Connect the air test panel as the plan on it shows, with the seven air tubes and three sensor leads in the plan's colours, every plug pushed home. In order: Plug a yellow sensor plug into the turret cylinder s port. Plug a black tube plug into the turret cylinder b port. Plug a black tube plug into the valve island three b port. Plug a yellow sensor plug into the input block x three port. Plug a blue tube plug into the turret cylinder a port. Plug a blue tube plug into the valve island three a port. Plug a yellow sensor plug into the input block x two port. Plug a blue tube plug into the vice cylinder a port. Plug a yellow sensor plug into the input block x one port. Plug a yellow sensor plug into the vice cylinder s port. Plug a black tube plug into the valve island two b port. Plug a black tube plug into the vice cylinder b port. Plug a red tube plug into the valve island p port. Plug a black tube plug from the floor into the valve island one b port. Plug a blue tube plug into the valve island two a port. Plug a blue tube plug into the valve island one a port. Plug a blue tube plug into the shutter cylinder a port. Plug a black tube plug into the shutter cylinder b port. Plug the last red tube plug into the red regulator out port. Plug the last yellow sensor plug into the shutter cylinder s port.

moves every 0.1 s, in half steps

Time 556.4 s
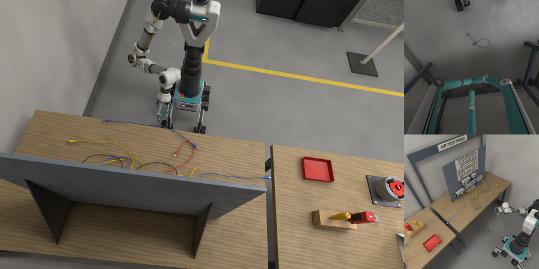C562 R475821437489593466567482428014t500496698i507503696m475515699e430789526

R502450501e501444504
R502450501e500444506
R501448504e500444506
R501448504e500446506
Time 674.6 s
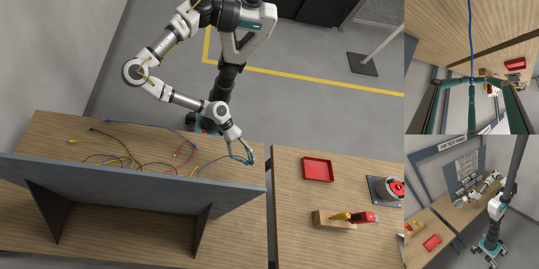C562 R584738338561555443580458544012t500489700i508508698m487508699e458675399

R406430556494510493500
R406432556494512493500
R405434554495512495500e411470604
R400440549495514495500e419466610
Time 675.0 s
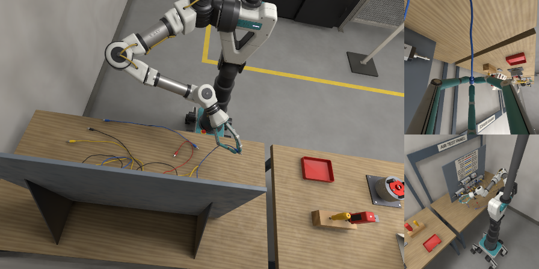C562 R566727347558551437581457540012t500489700i508508698m487508699e442672415

R394446543495516497500
R387460532498520499500
R384470523500522500500
R380488511502526501500
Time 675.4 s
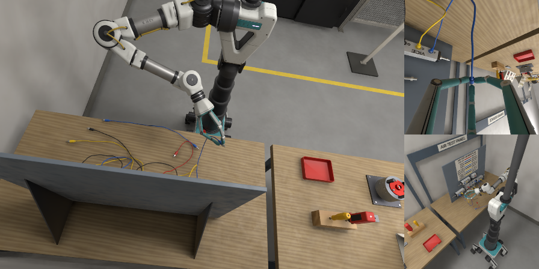C562 R548720351552550430584457532012t500489700i508508698m487508699e430666435

R380500501502528501500
R381514490505530503500
R382522486507530504500
R382526481507530504500
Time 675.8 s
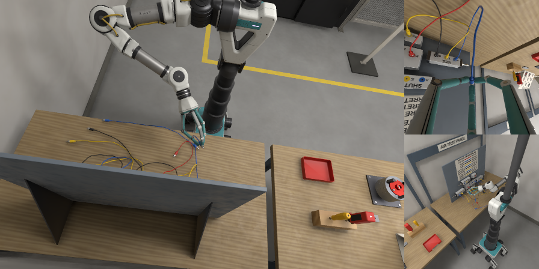C562 R526722350539552424589457516012t500489700i508508698m487508699e424663451

R382526480507530504500
R382526480507532504500
R382526480507532504500
R385528477509530504500
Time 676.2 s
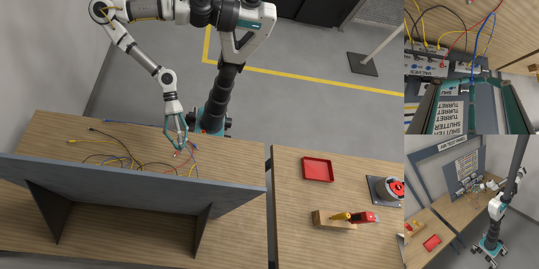C562 R502728345522557421591459495012t500489700i508508698m487508699e423661460

R390528471509528504500
R398528464509528502500
R406530460507526502500e500494494
R416530453507524502500e499494484
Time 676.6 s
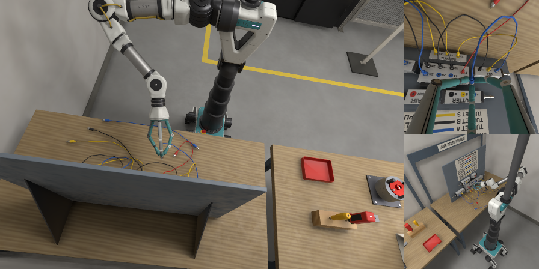C562 R483734339509561421589460479012t500489700i508508698m487508699e423660462

R423530449507522502500e502494470
R432530444507520502500e503500466
R438530443507518502500
R446528443506516500500
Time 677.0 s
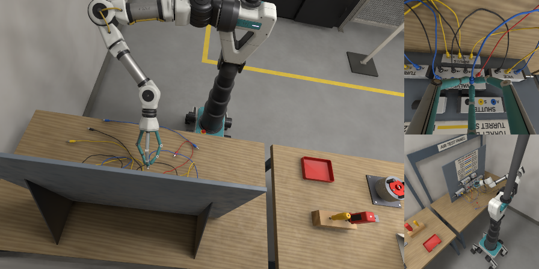C562 R470740329500564423587462468012t500489700i508508698m487508699e423660456

R451528443506514500500
R455528444506512500500
R460526447506512500500
R469518457
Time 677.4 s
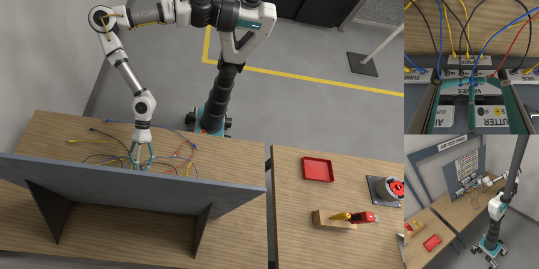C562 R462745321495567426584463461012t500489700i508508698m487508699e425662448

R479512469502506501500
R489504484
R494502493
R500498500500502500500
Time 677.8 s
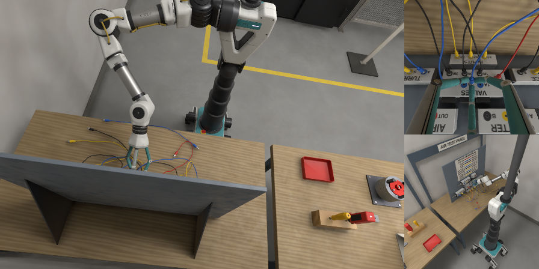C562 R459747316493568427583463458012t500489700i508508698m487508699e426662444

hold
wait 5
R504496501
hold
hold
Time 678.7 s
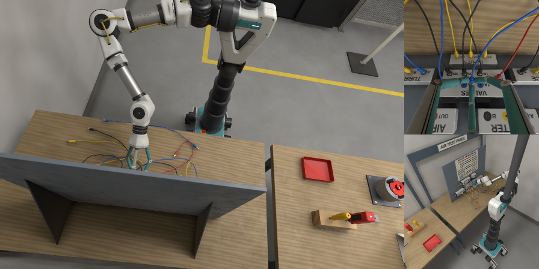C562 R459747316493568427583463457012t500489700i508508698m487508699e426662444

hold
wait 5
R486500496502498499500
R470502488
R461502480
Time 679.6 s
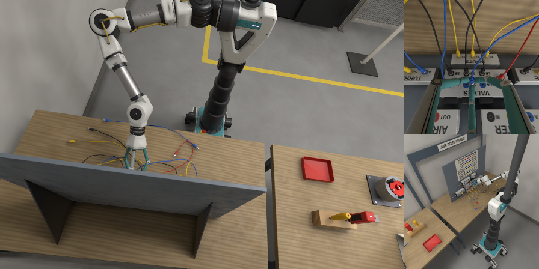C562 R457748315493569427583463458012t500489700i508508698m487508699e426662444

R466502476
R479498477
R490496480
R498496486
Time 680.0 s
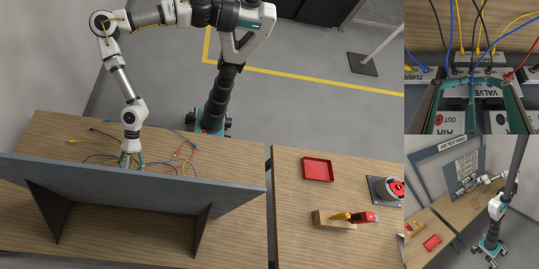C562 R452748311494569428583463458012t500489700i508508698m487508699e427662442

R501496487
R501496489
R503494489
hold
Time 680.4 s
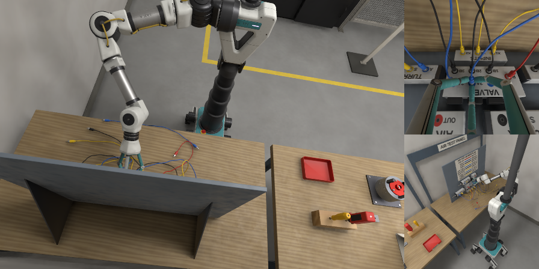C562 R452748309494569428583463458013t500488700i510506698m487508699e427662440

hold
hold
hold
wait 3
R503496497494498502500
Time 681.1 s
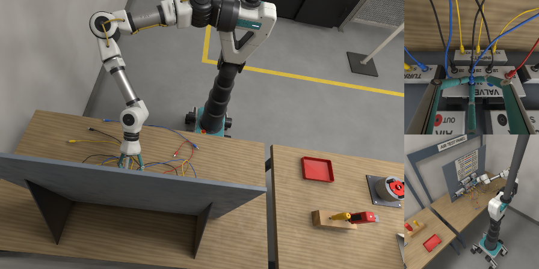C562 R452748309494569428583463458013t500488700i510506698m487508699e427662440

R502498499488498501500
R502500501478498502500
R501502502471498502500
R503504503464496504500
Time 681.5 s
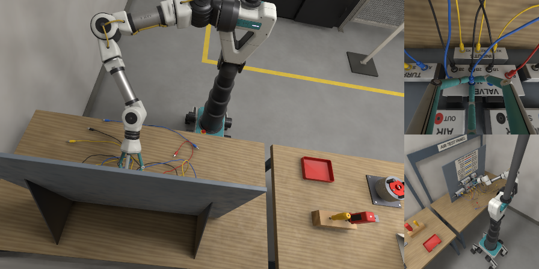C562 R452748309493561421584460462013t500488700i510506698m487508699e427666443

R503506503461496503500
R502508508459496503500e503554532
R502508508461496503500e506552527
R504506505465494502500e507544519
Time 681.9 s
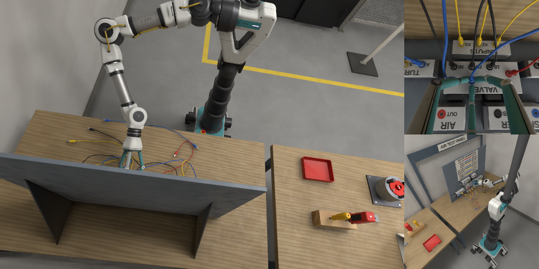C562 R451748309494545411585455471013t500488700i510506698m487508699e427675448

R504506505471496502500
R503502503479496500500
R505500503485498500500
R504498501492498500500
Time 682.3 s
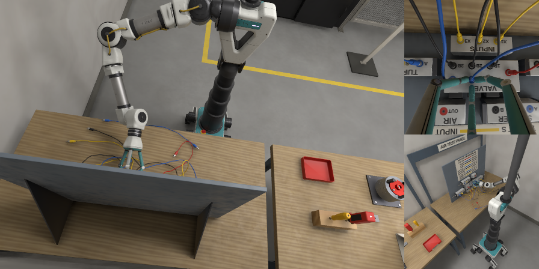C562 R451749309495529405586452481013t500488700i510507698m487508699e428680450

R504498501
hold
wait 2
Rt500505499i496495498
R505498503t500499500i500500501
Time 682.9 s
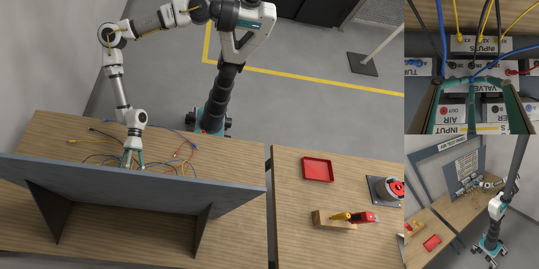C562 R451749309496528404586452482013t500488700i510507698m487508699e429680450

R504504513i501500500m499501500
R505510524t500498500i502500500m498501500
R504512528m498501500
R504506522t500499500i501500500m499500500
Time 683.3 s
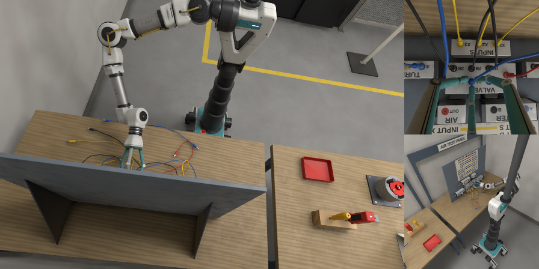C562 R452751313496528404586452482017t500486700i511508698m485509699e428680451

R504502513t500497499i501500500m501499500
Rt500498499i501500501
Ri501500501
hold
R502496501
Rm501499500
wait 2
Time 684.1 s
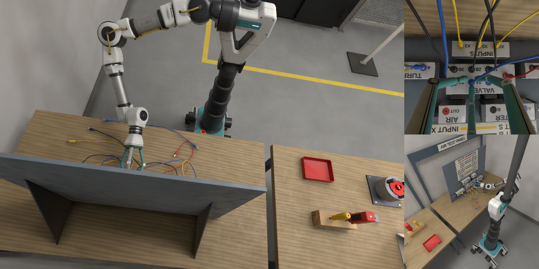C562 R452751313496528404586452482019t500484699i513508699m486509700e428680452

hold
Rm501499500
R502494501
Rm502498499
hold
Rm501499500
hold
Rt500514497i483490493m504498500
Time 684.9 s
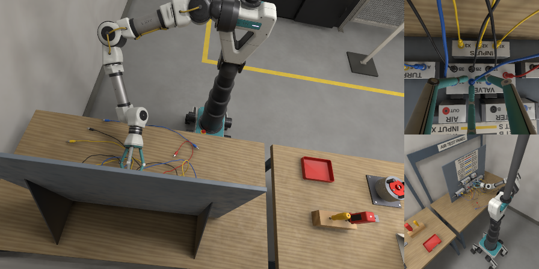C562 R452751313496528404586452482017t500484699i512507699m487507700e428680452

Rm517490493
Rt500514497i487492494m518490493
Rt500513497i483490492
Rt500514497m516492494
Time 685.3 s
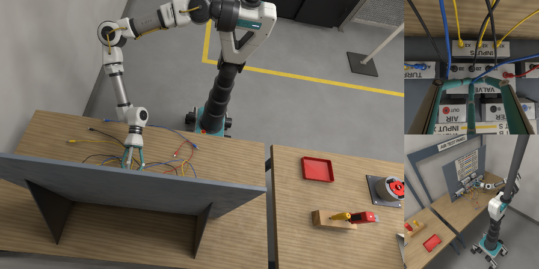C562 R452751314496528404586452482004t500494699i506504697m489506699e428680452

hold
R504498499t500512496i484489492
Ri485487492m515491494
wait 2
R504494499
R506490498
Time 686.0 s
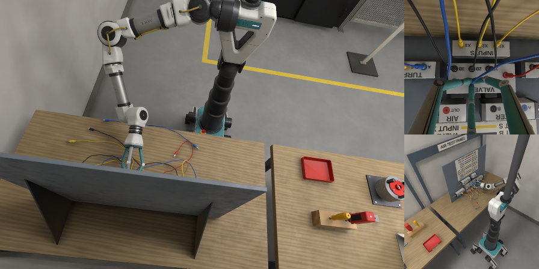C562 R452751314496528404586452482004t500495699i506505698m489506699e428680452

R505488495
R504488491
R502490485
R503492480
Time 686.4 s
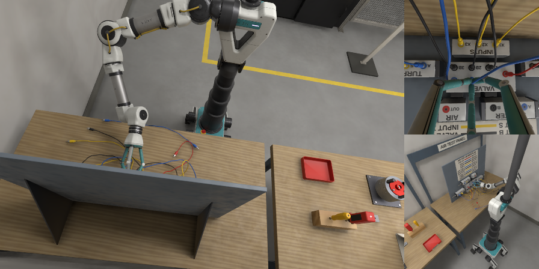C562 R452750313496528404586452482003t500495699i506505697m490506699e428680452

R502494477
R502494472
R502496472
R501494473i486492493
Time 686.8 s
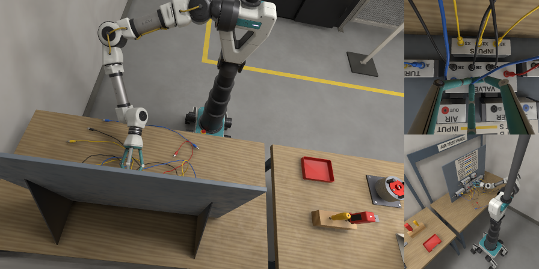C562 R452750312496528404586452482002t500495699i506502697m490505698e428681451

Ri482492492
Ri481493492
Ri481494492
Ri481495492
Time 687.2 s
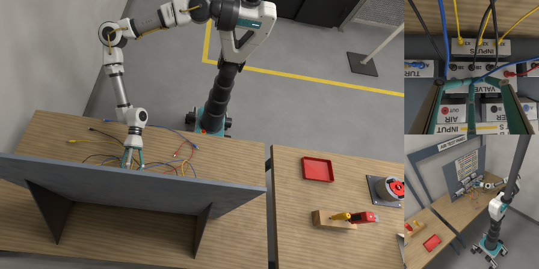C562 R452750312496528404586452482003t500495699i506503696m490506697e429681451

Ri480495492
hold
R500494479
R503494489
R503494497
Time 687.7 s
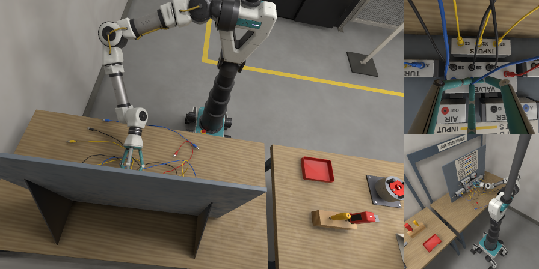C562 R452750312496528404586452482002t500495699i506503697m490506697e428681451

R503494503
R504494505
R504494505
Ri485488492
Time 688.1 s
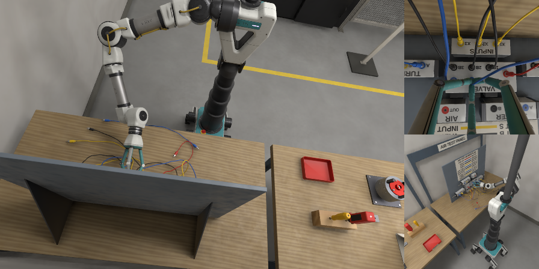C562 R452750312496528404586452482002t500496699i505505697m489506698e428680452

hold
Ri486486491
hold
hold
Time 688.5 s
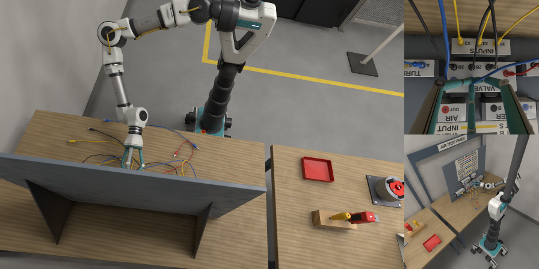C562 R452750312496528404586452482001t500496699i505499695m490506698e428680452

Ri483491492
R505498503i490498497
R505498505
hold
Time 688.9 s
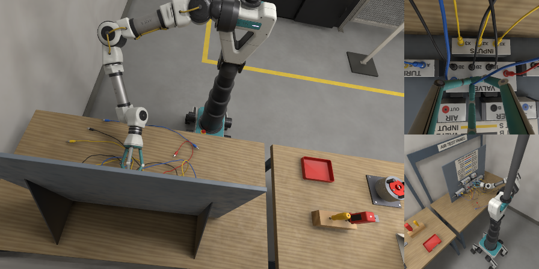C562 R452750312496528404586452482002t500496699i506500696m491506698e428680452

hold
Ri489497496
hold
hold
Rt500488500i508508504m496501501
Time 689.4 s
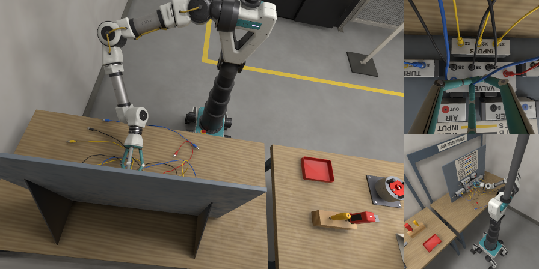C562 R452750313496528404586452482002t500496699i506501696m491507698e428680452

Rt500481500i513512504m492503501
Rt500485501i514513504m490504502
Rt500496501i506504501m495503501
Ri499499499
